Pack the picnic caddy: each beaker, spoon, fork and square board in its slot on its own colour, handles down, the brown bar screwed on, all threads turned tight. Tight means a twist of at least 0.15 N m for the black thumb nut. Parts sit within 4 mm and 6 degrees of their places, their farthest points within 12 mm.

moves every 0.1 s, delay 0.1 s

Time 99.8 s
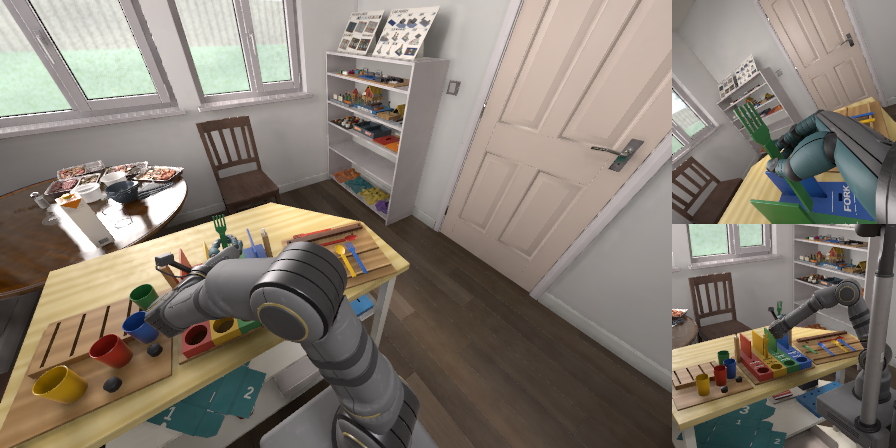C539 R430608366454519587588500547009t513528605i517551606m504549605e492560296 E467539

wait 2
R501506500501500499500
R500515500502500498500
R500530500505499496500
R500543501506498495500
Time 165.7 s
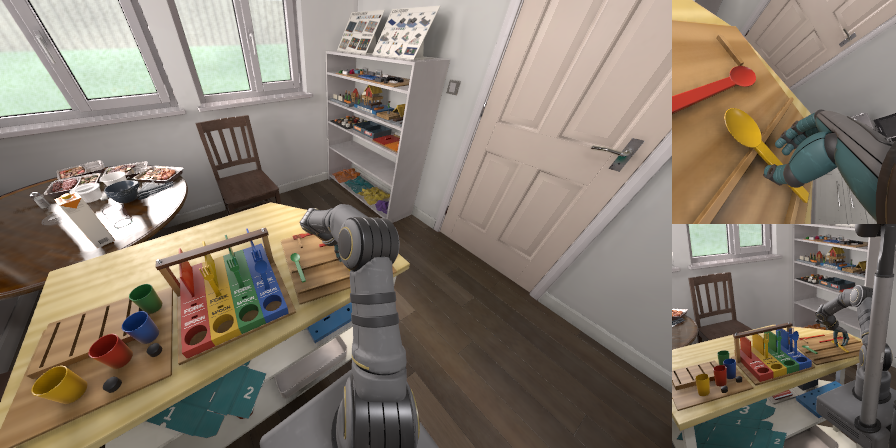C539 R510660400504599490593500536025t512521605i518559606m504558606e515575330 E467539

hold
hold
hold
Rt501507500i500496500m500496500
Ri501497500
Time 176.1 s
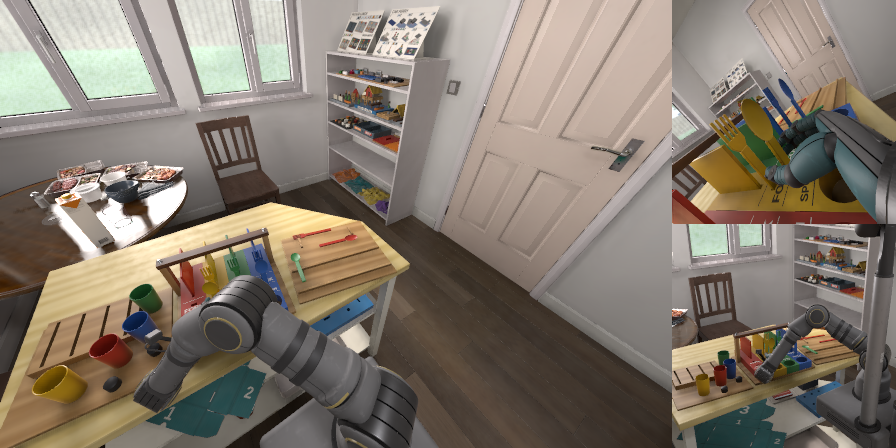C539 R420645349461514591592497540024t511521605i518558605m504558605e467585303 E467539

R504497491
R506493489
R506484488e505485489
R505477491e509481488
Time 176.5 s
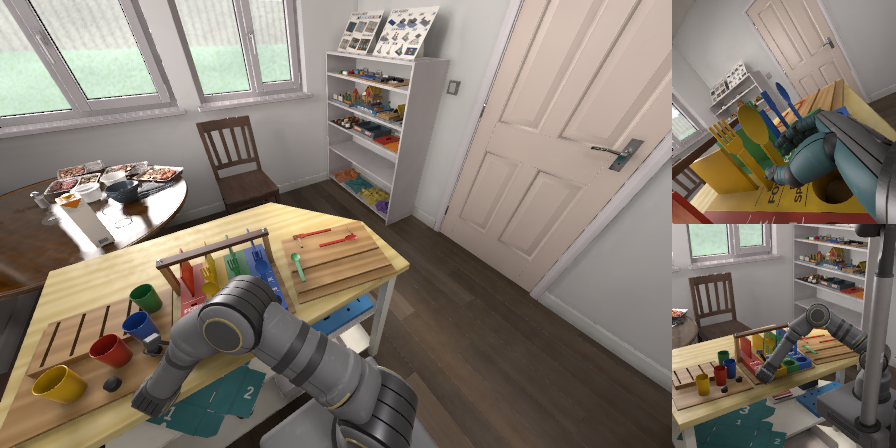C539 R421643345461514591592497540024t511521605i518558605m504558605e468582302 E467539

R503474494
R502478498
R501485500
hold
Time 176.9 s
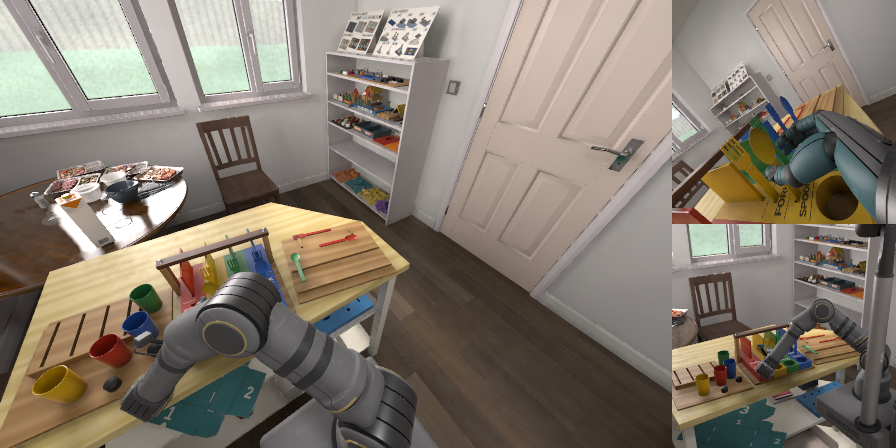C539 R422635343461515591592497540024t511521605i518558605m504558605e471577299 E467539

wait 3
Ri500501501m500499500
Rt500493501i499509502m500493495
Rt501482501i497520501m500482481
Rt502473499i496526498m501480467
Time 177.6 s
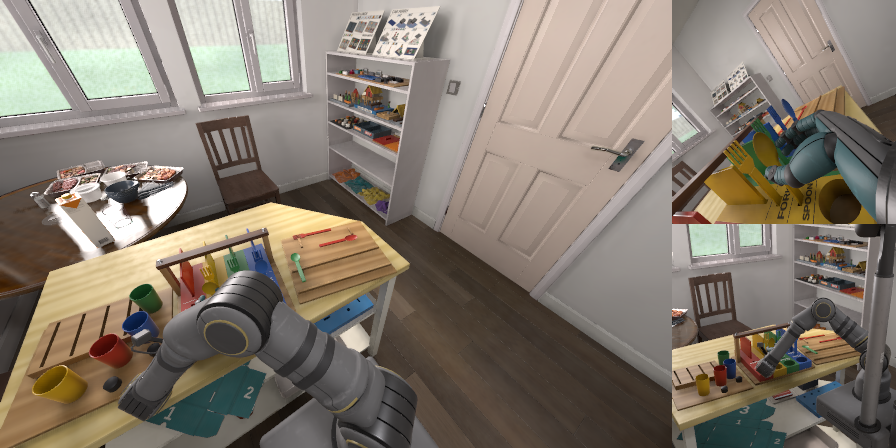C539 R422635344461514591592497540028t511518605i518563607m504554603e471577299 E467539

Rt502475498i495522497m502488466
Rt501483497i497513497
Rm500499490
Rm500499495
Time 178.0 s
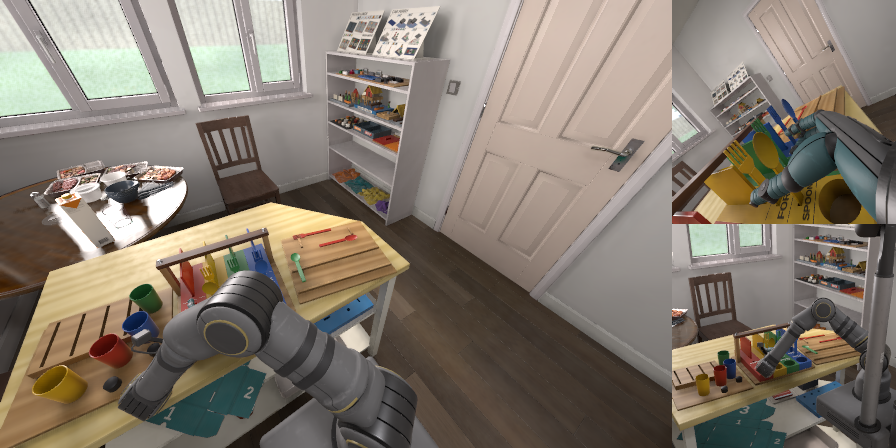C539 R422635344461514591592497540059t512491604i513588604m505538567e471577299 E467539

hold
Rt500503501i500496501
Rt501509500i500490498m500500499
R501498501t501514495i500484490
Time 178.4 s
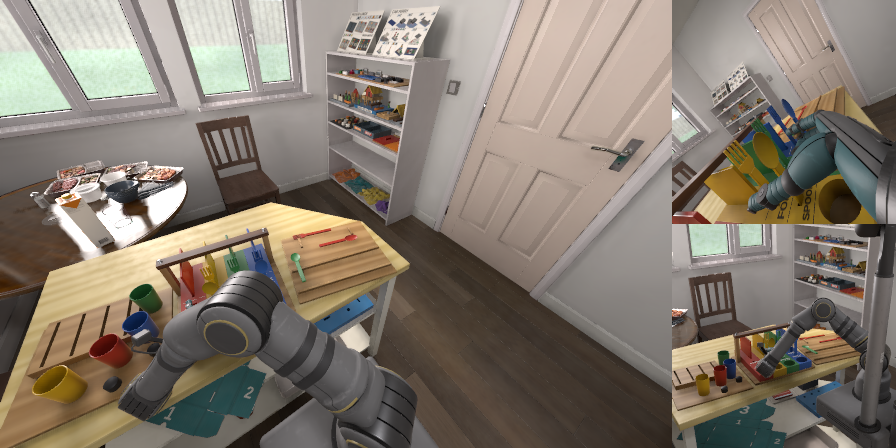C539 R422635344461514591592497540058t512491603i513587604m505537563e471577299 E467539

R501492504499500499500t500515489i500486487
R501483507499500498500t500512488i500490489
R501470514498501496500t500510491i501490495
R502459521496502493500t501511495i501489498
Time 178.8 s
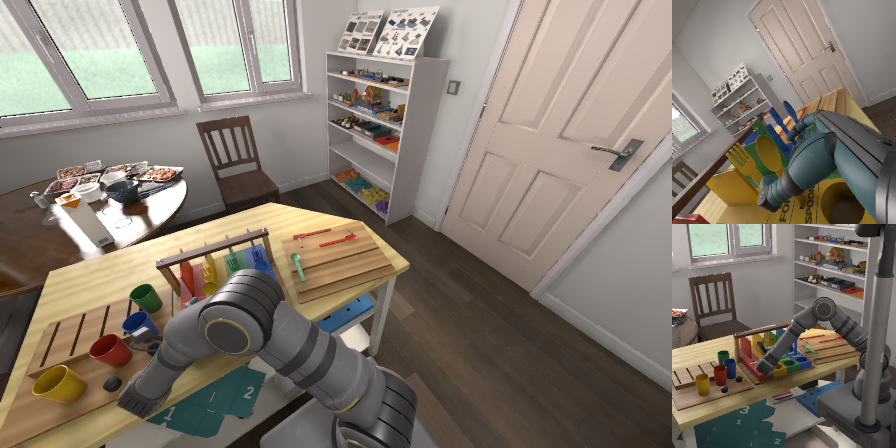C539 R422632345461516591592496540032t513508594i513569592m505537563e473574299 E467539

R503458532494502490500t501510498i501489500
R505466540492502486500t500505499i500495500
R507479549490502484500i500496500
R509488554489502482500t500505500
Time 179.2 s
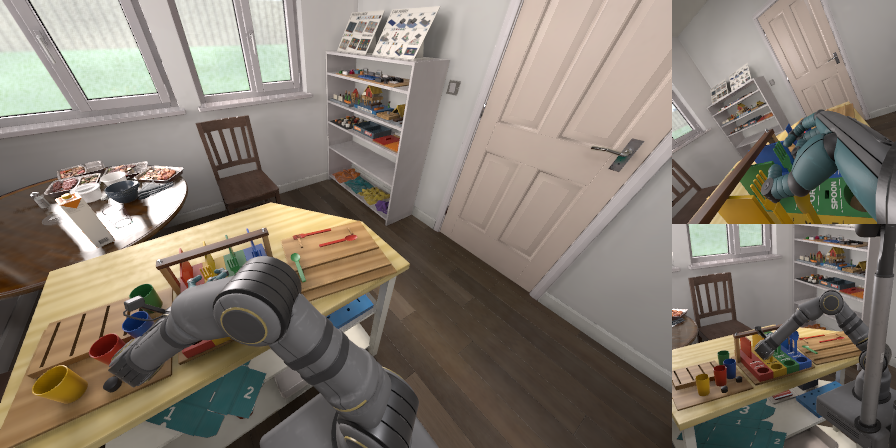C539 R423619355466527590592487538017t514518590i514558592m505537563e480569301 E467539

R512494556488501482500t500500499i501495498m500500499
R513498556487500482500t500498500i500499500m500500499
R515500556486498483500t501502500m500500499
R515502556485496483500t501509498i501493497m500500499
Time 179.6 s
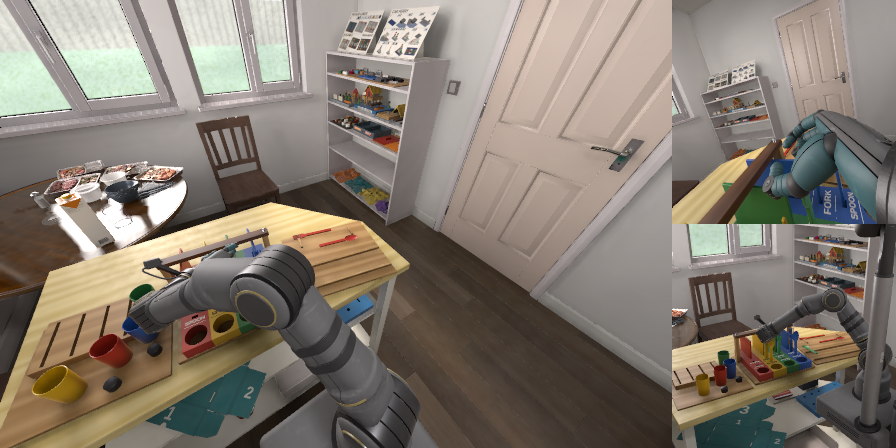C539 R426618371474543586589475539014t514519590i515555591m505537562e482569304 E467539

R517502555484495484500t500499500i500501500
R517502555484493484500t500501500m500500501
R518502552485492485500
R518502550485490486500
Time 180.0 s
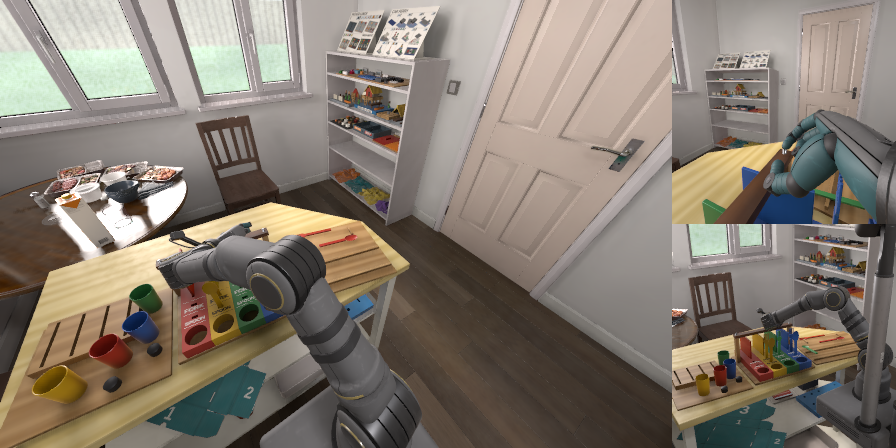C539 R431619390481562576581467548011t514521590i515554591m505537561e486570310 E467539

R518503547485488487500
R518503544485487487500
R518505541486486487500
R518507539487485487500
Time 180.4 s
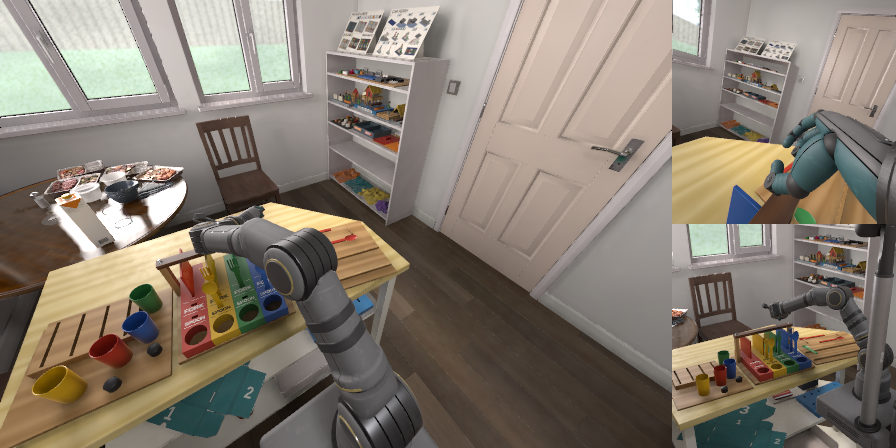C539 R437621405484578561568464564011t514522590i515556591m505537562e490571316 E467539

R519510536488484488500
R519513533488483488500
R520516530489483488500
R520519528489483489500
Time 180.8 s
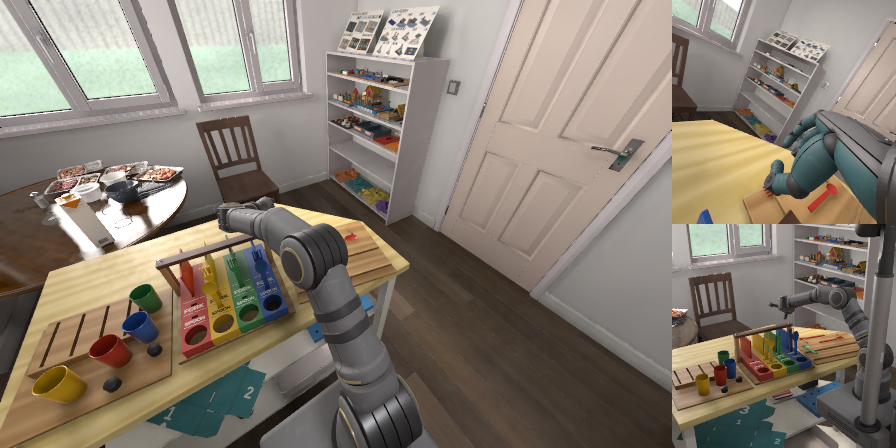C539 R442625410487589544548467581011t514522590i515556591m505537562e492573315 E467539

R521521525490483489500
R522521524490482489500
R523521521490482488500
R525520520491481488500
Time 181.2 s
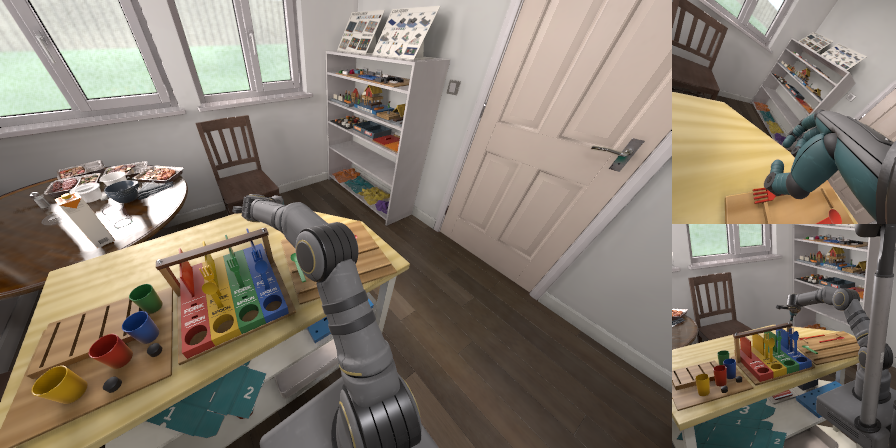C539 R448631417491594532529472591011t514522590i515556591m505537562e496576319 E467539

R526520518492481488500
R528520517492481489500
R529521515492481489500
R531521514493481489500
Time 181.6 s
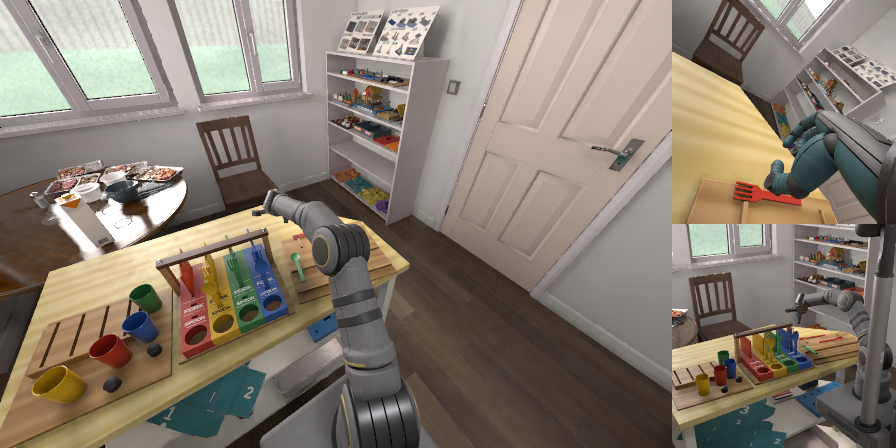C539 R458639424500598520502480598011t514522590i515556591m505537562e504582326 E467539

R532522512493481488500
R532523511494481488500
R529521509495483489500
R524517507496487492500
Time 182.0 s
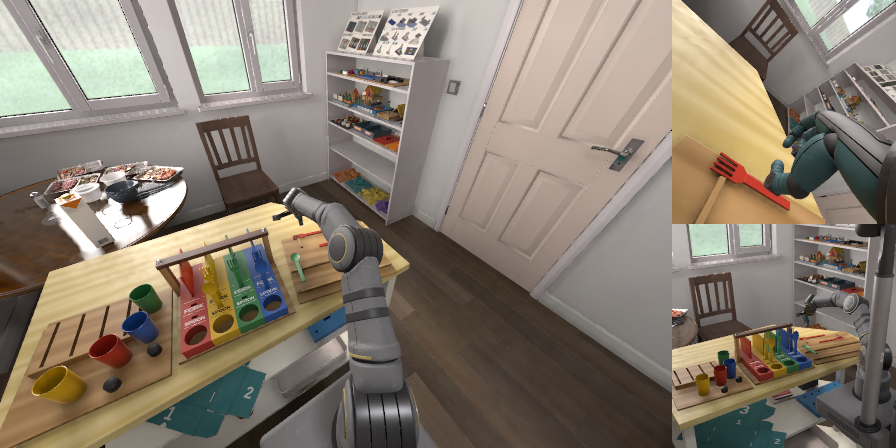C539 R467646427509599513481488598011t514522590i515556591m505537562e509587329 E467539

R516510504497492495500
R508505502498495497500
hold
hold
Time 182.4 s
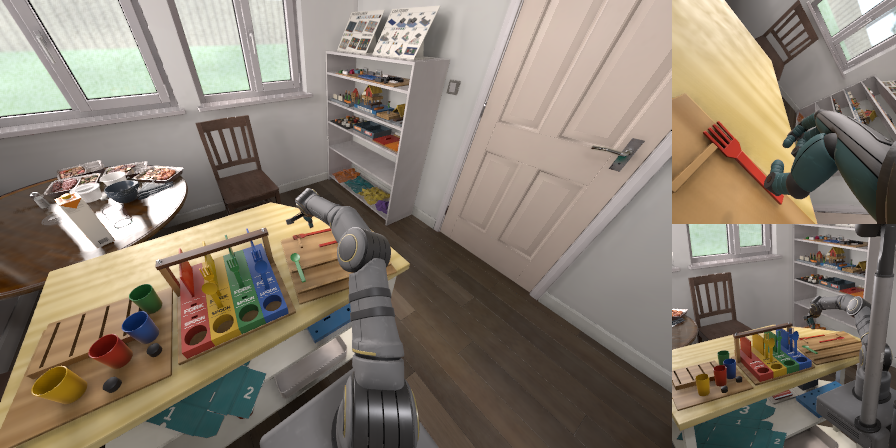C539 R474650429515598511469494595011t514522590i515556591m505537562e513590331 E467539

hold
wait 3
R499500499
hold
hold
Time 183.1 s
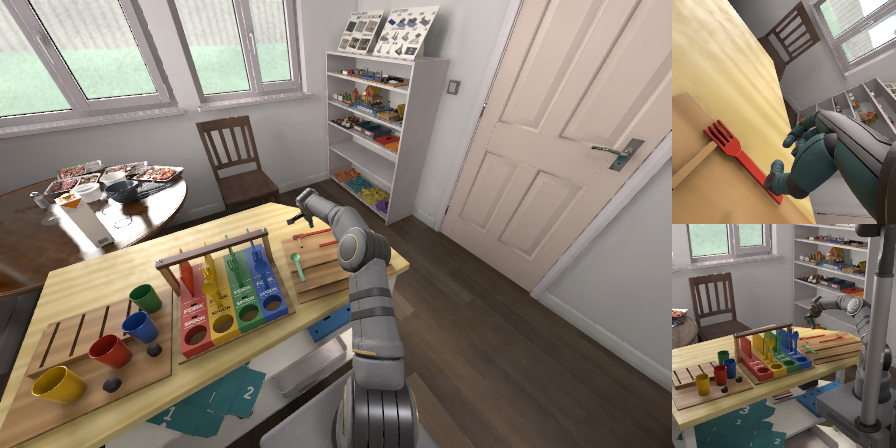C539 R474650429515598511468495594011t514522590i515556591m505537562e513591332 E467539

hold
R500507500499501500500
R500515500498501499500
R499525500496501498500
R499530501495501497500
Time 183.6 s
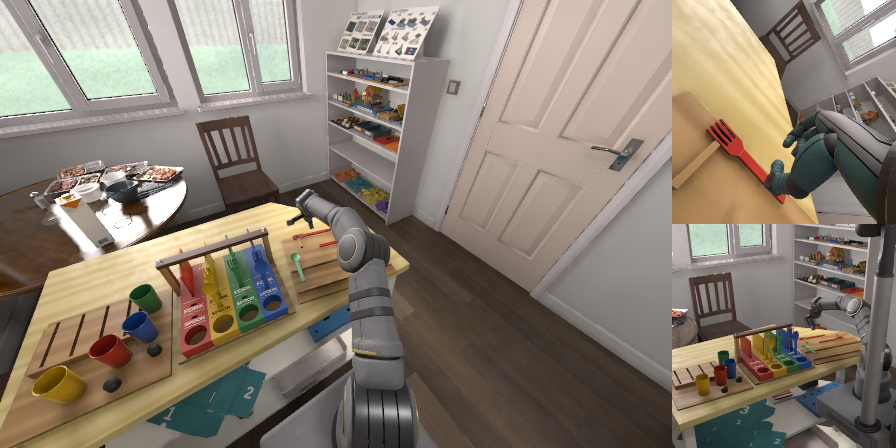C539 R476654438516598509468496595011t514522590i515556591m505537562e515594342 E467539

R500529501495501498500
R500523501497500498500
R500517500
R500512500
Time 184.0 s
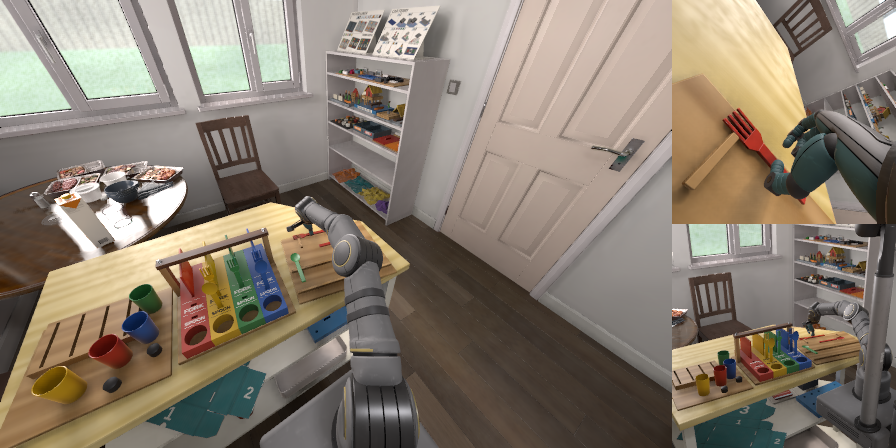C539 R474662429518598504469502595011t514522590i515556591m505537562e510599334 E467539

R500509500
R500505500
hold
R500501500
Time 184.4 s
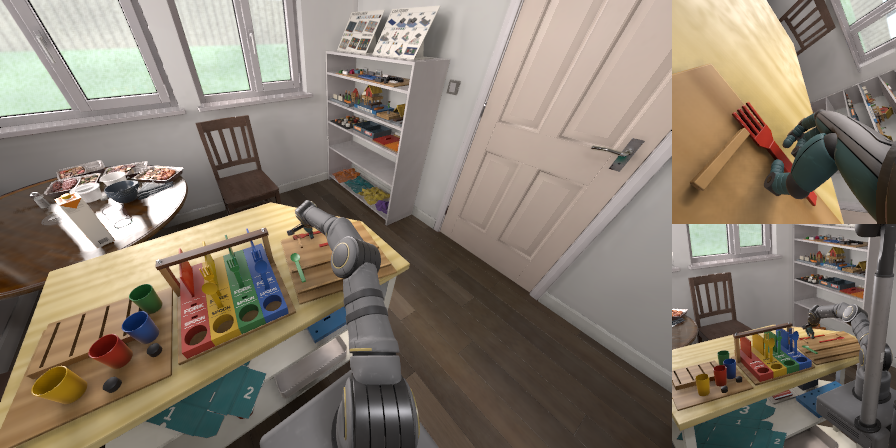C539 R474666429519598504469502595011t514522590i515556591m505537562e510600335 E467539

hold
hold
Rt500505500i500496500
hold
Ri501495500
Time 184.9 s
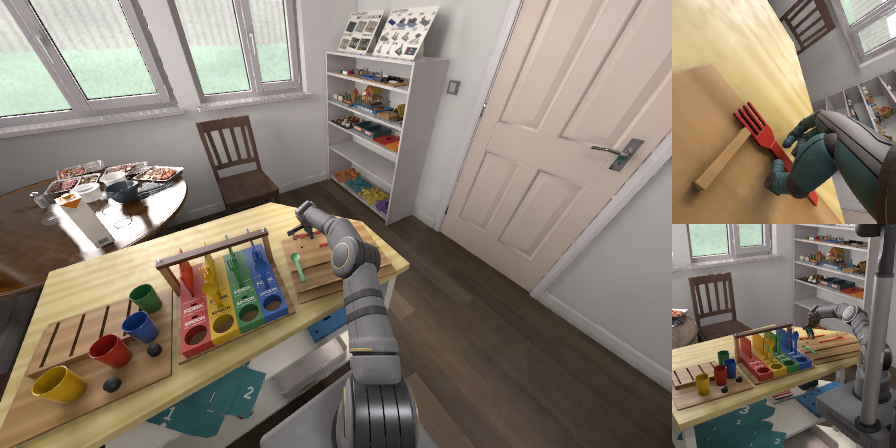C539 R475666438519598505468502595007t514525590i515554591m505537562e513601344 E467539

Rt501502500i501495500
Ri500501500
Rt501501500i500501500
Rt500502500
hold
Rt500503501
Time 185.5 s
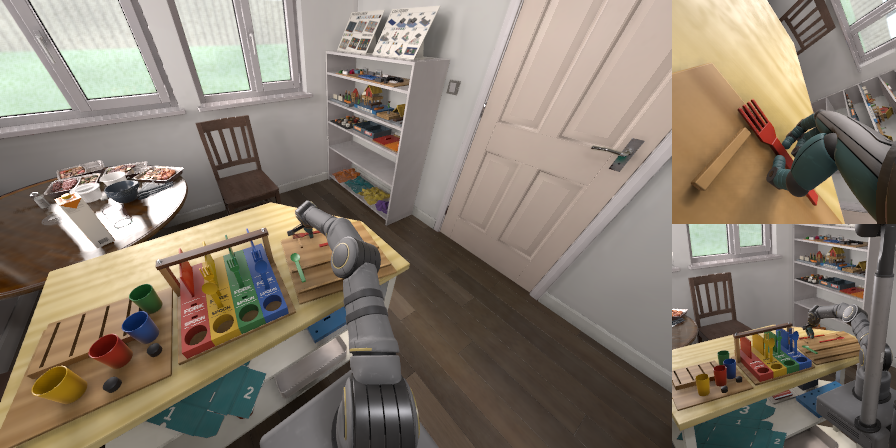C539 R475666438519598505468502595004t515528590i515554592m505537562e513601344 E467539

hold
Rt500501500
Rt500499499i500497499m500500499
Rt500501498i500495498m500500497
hold
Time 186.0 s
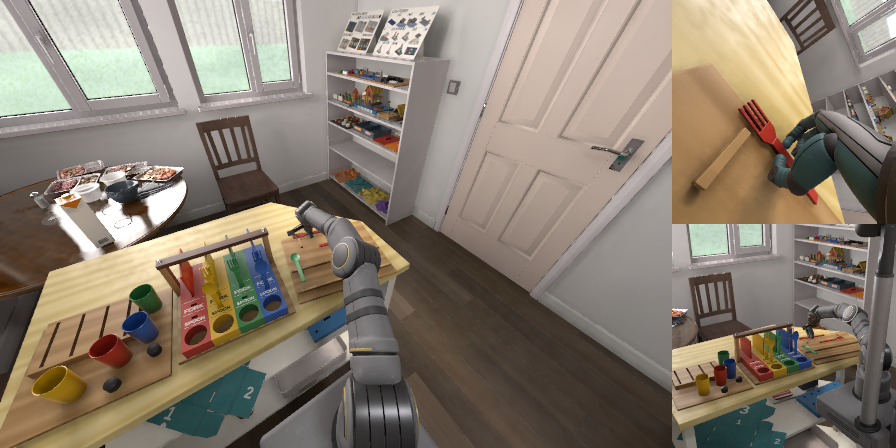C539 R475666438518598505468502595003t514529590i515553592m505537561e513601344 E467539

Rt501502499m500500497
Rm500500497
hold
Rm500500497
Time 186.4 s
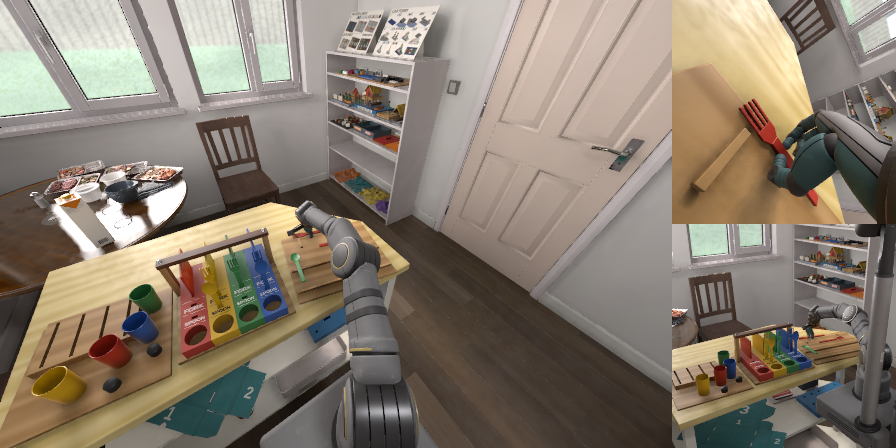C539 R474666429519598504469502595002t515529589i515553591m505537558e510600335 E467539

hold
Rm500500498
Rt500502500m500501498
hold
R501499499
R501497499
R501495499
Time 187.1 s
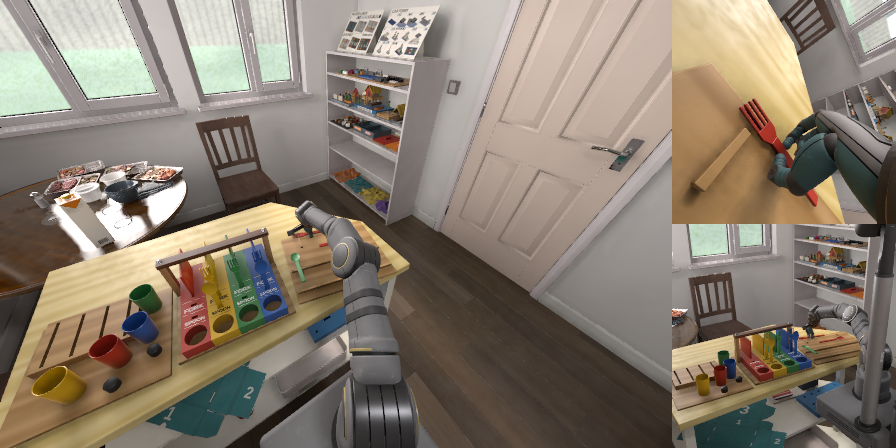C539 R474666429519598504469502595003t515530590i515553591m505538554e510600335 E467539

R500492500
R500489500
R500487500
R500485500m500500501
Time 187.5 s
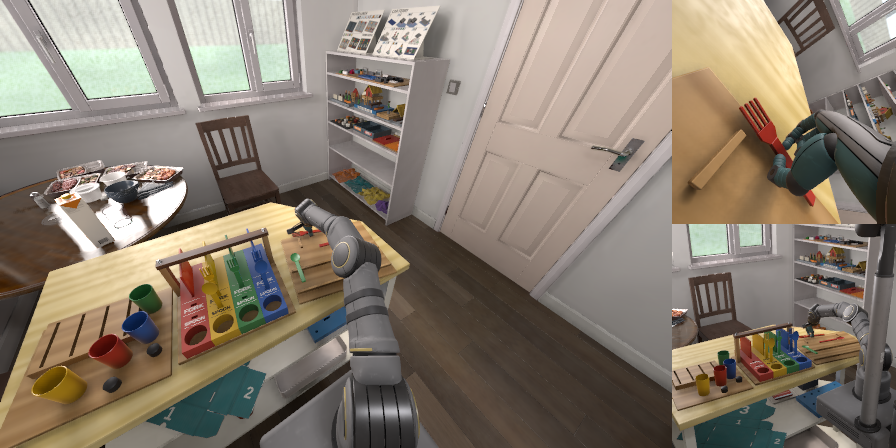C539 R473663429519598504469502595003t515529590i515552591m505538554e510599334 E467539

R496480497500501502500
R489473495501503505500
R478466489503506509500
R468462483504508512500
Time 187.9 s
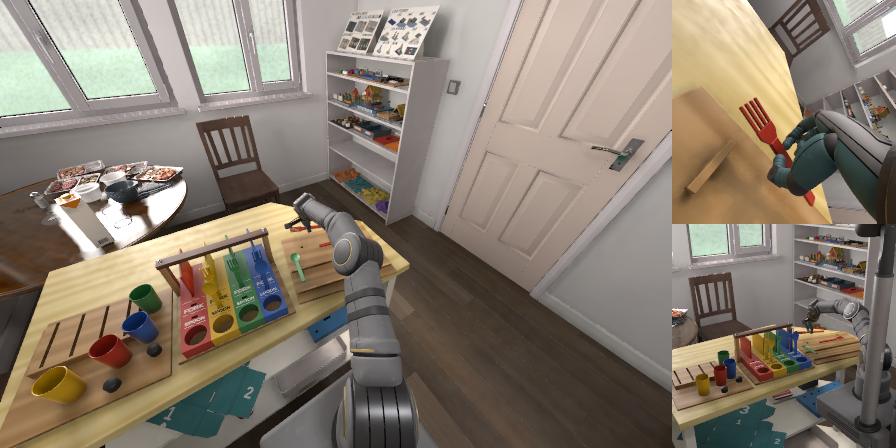C539 R471656428516599505471500596003t515529590i515552591m505538555e511596333 E467539

R460459478505509515500
R457458475505510516500e491463479
R456458473505511517500
R456458472506512518500
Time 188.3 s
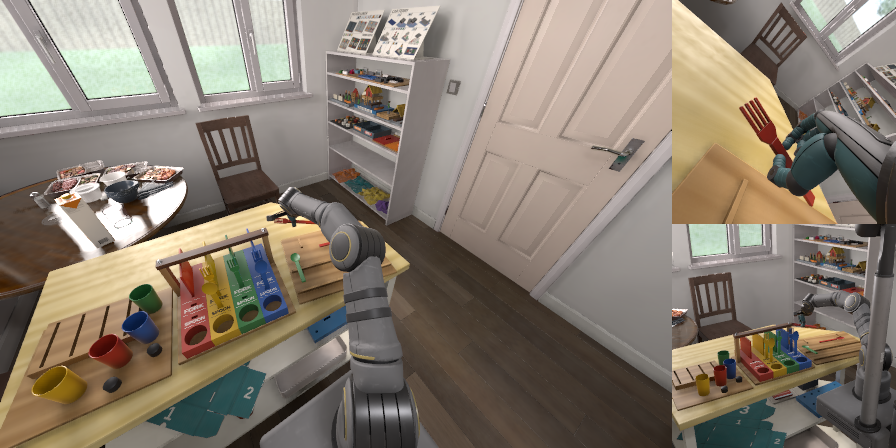C539 R456641420497599511484489598003t515529590i515552591m505538555e508582326 E467539

R457458471506512518500
R459459471506511518500
R460459470505511518500
R462459469506511518500
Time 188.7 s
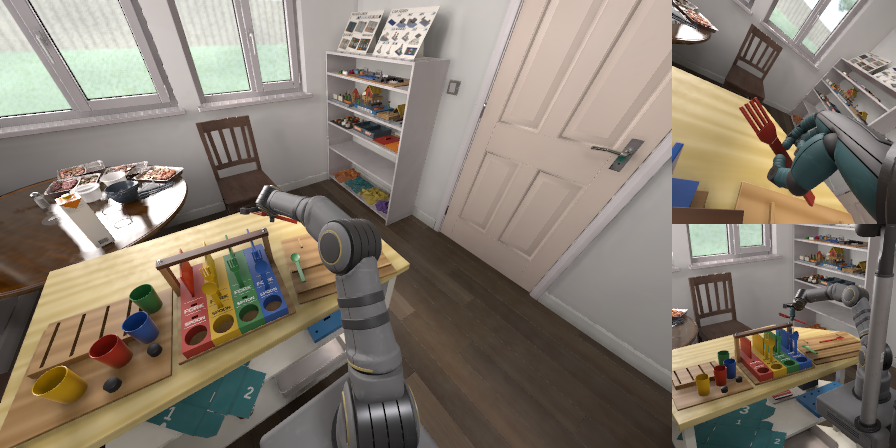C539 R443629412481596518498481598003t515529590i515552591m505538555e505574320 E467539

R462458467506512519500
R463459466506512519500
R464463465506512519500
R465469465506512519500
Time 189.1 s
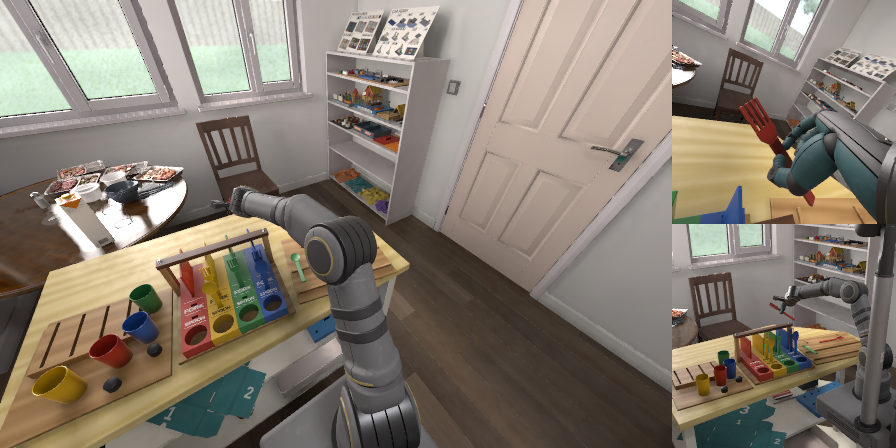C539 R431615409464589528515476596003t515529590i515552591m505538555e504567319 E467539

R467477464506512520500
R469484464506513520500
R471490463506513520500
R472493462506513519500
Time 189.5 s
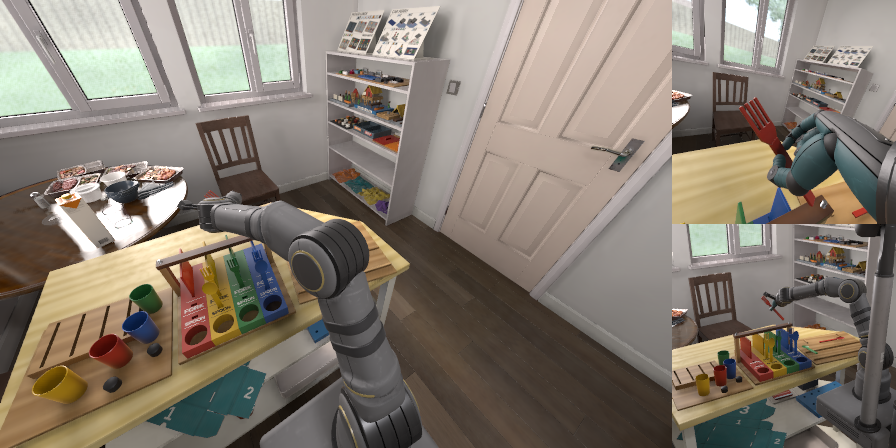C539 R419607396449575542537475589003t515529590i515552591m505538555e499563310 E467539

R474496461507512519500
R476497461507512519500
R478499460507512520500
R479501460506512520500t499503498
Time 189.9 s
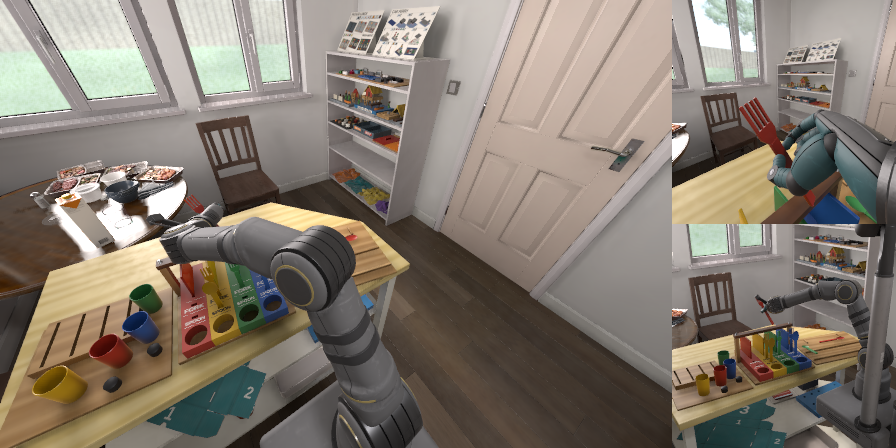C539 R411605385442561554552478582003t515529590i515552591m505538555e495562306 E467539

R481503459506512520500
R483505458506513519500
R485505458506513519500
R486506458506513519500
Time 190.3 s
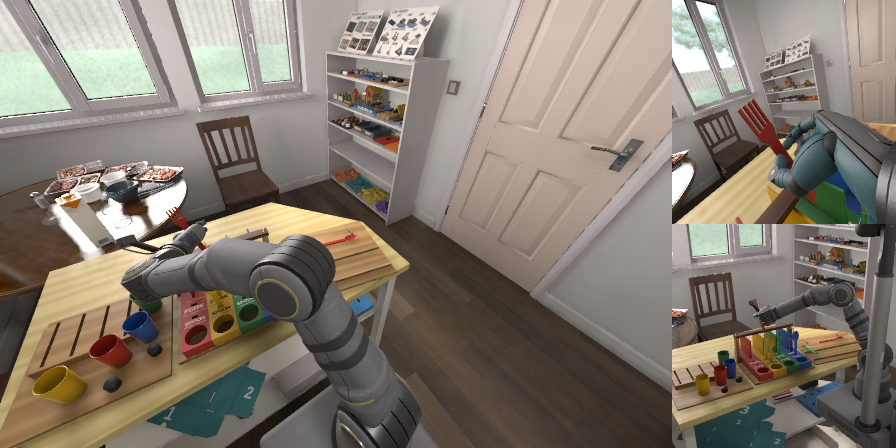C539 R404606371438543566568486572003t514529590i515552591m505538555e489564304 E467539

R488505458506512519500
R490505459506511518500
R493504466505509515500t500501500i500498500
R495503475504507512500m500499501
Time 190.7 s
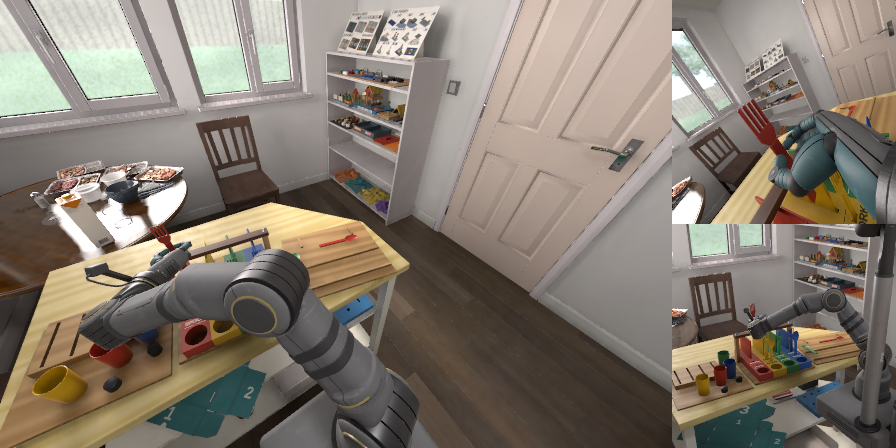C539 R400607355441523578580498561003t514529590i515552591m505538555e479570301 E467539

R498502486503505507500
R499501494t500502499m500499502
R500500498
hold
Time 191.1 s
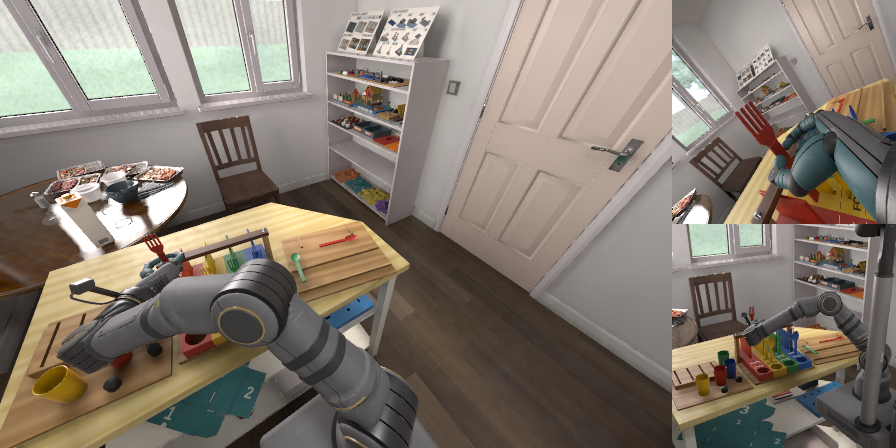C539 R399608352444517581582502557002t514529590i515552592m505536557e476572300 E467539

hold
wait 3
R502499502
hold
hold
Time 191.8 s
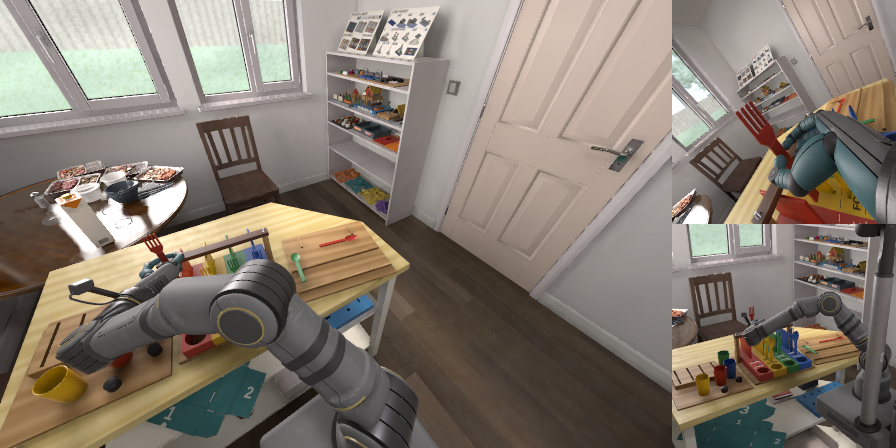C539 R399608352444517581582502557002t514529590i515552592m505536557e476572300 E467539

hold
hold
R501506501500501501500
R500514501500502501500
R499529501499504500500
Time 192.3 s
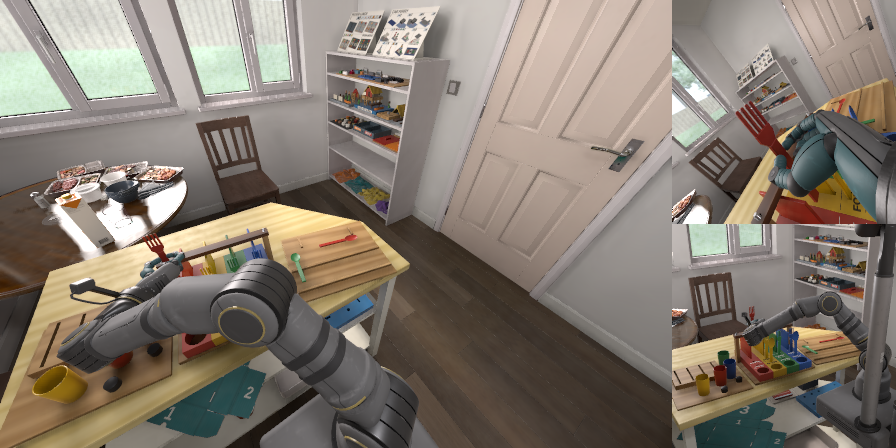C539 R400608352444517581582502557002t514529590i515552592m505536557e476572300 E467539

R498542501499505500500
R499551500499505500500
R499553500500504500500
R500546500500503500500
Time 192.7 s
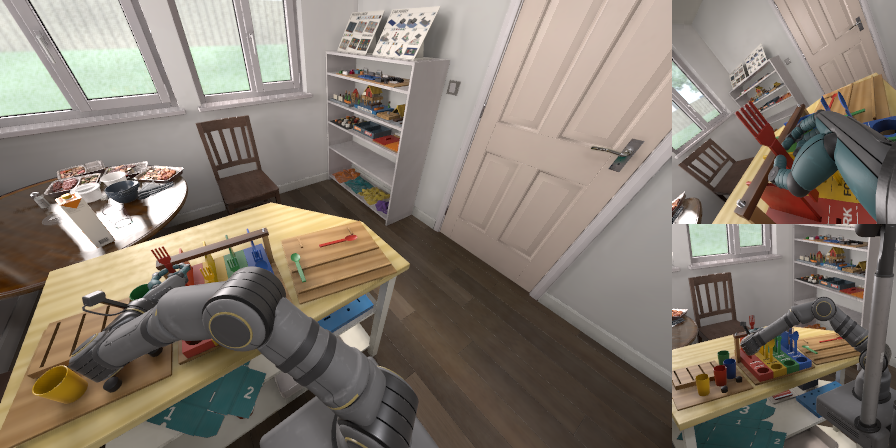C539 R399620352448518583585503553002t514529590i515552592m505536557e471578301 E467539

R500536500
R501523501
R501514501
R501508501
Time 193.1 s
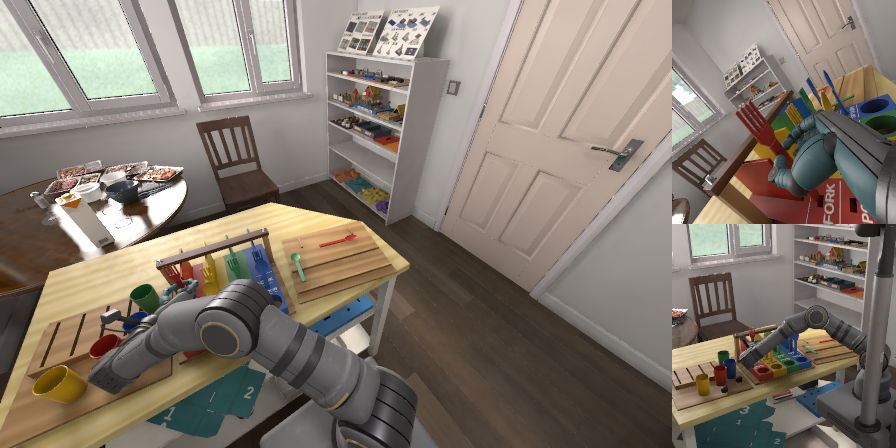C539 R399634352450517585586502550002t514529590i515552592m505536557e465586302 E467539

hold
hold
R501500501
hold
Rt501502499
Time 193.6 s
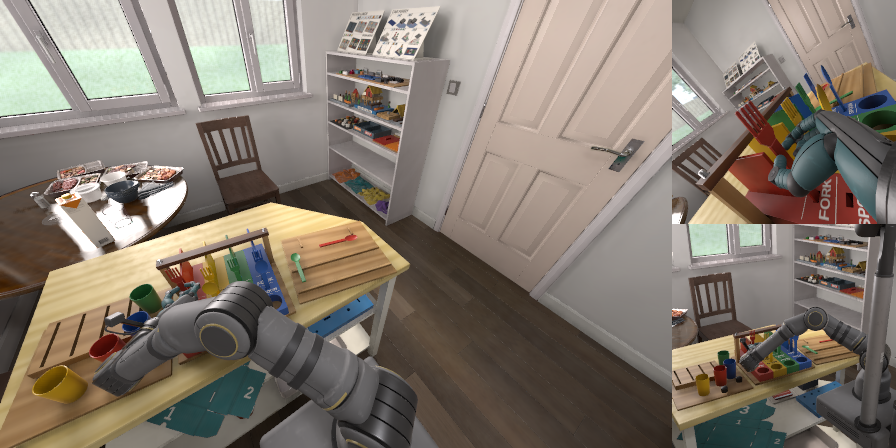C539 R399636352450518585586503550002t514529590i515552592m505536557e465587302 E467539

hold
hold
R501502500
R501504500
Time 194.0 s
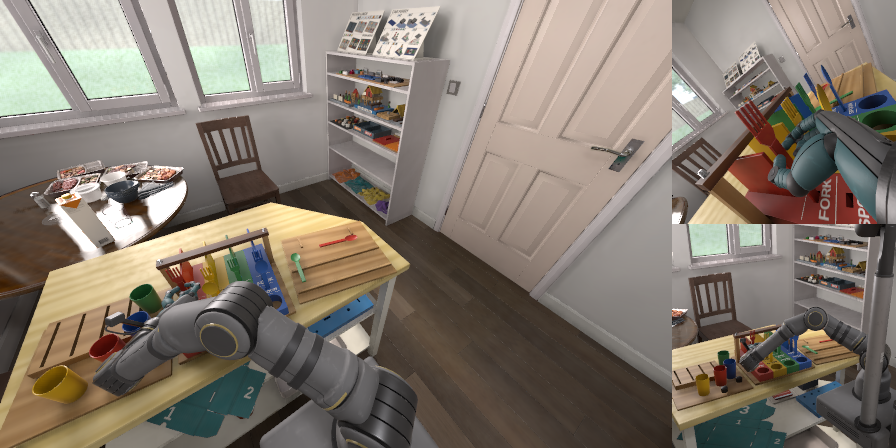C539 R399636352450518585586503550002t514529590i515552592m505536557e465587302 E467539

R501509500
R501512501
R501515501
R501515501
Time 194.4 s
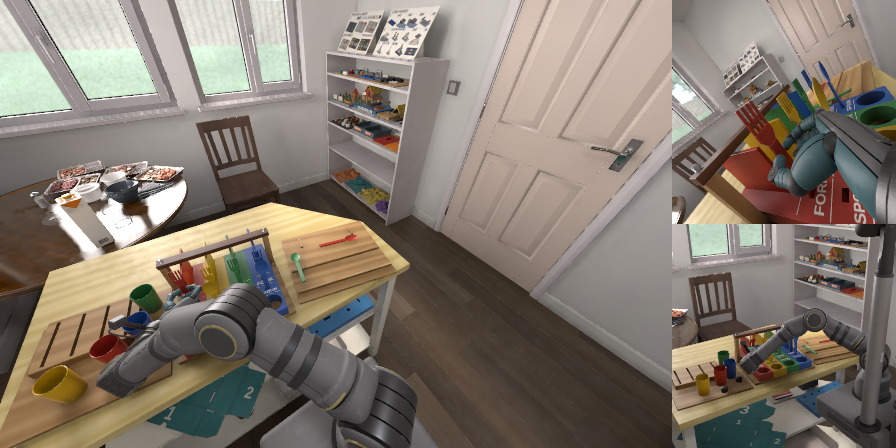C539 R399639352450518585586502550002t514529590i515552592m505536557e464588302 E467539

R501513501
R500509501
hold
hold
